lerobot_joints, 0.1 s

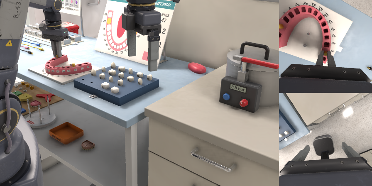R joints -27 20 -10 93 -16 74 30, 443 -138 253, 0 1 -100, -12 -99 -1, 110. L joints 56 48 29 56 -40 70 -173, 465 614 55, 1 0 -100, -57 82 0, 12. Torso joints 514. Base. Camera 35 -781 511, 48 77 -42, 85 -53 -1
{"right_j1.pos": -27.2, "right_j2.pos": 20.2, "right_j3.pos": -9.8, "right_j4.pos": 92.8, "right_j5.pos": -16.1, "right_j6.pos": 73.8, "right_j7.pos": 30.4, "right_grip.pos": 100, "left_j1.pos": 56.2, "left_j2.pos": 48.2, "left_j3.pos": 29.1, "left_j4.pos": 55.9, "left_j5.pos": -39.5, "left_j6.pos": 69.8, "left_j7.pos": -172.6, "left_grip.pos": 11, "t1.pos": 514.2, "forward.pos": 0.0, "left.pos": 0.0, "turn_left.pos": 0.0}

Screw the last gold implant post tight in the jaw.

{"right_j1.pos": -27.2, "right_j2.pos": 20.2, "right_j3.pos": -9.8, "right_j4.pos": 93.0, "right_j5.pos": -16.1, "right_j6.pos": 73.6, "right_j7.pos": 30.4, "right_grip.pos": 100, "left_j1.pos": 58.2, "left_j2.pos": 49.4, "left_j3.pos": 34.1, "left_j4.pos": 55.6, "left_j5.pos": -43.6, "left_j6.pos": 71.7, "left_j7.pos": -173.0, "left_grip.pos": 0, "t1.pos": 515.1, "forward.pos": 0.0, "left.pos": 0.0, "turn_left.pos": 0.0}
